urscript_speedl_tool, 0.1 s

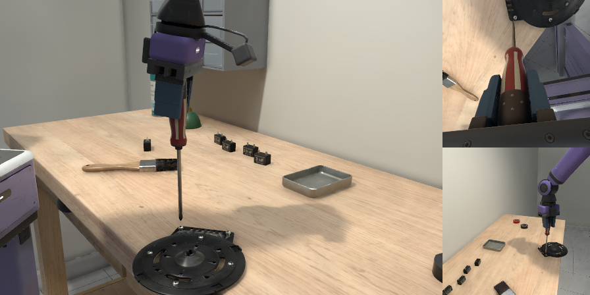R -72 122 608, -14 99 4, -22 1 -98, 27. Camera 331, 0 29 96, 100 -1 0

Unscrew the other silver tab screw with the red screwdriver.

speedl(in_tool([0.006, -0.008, 0.001, 0.32, 0.00, 1.98]), a=5)
rq_move(207)
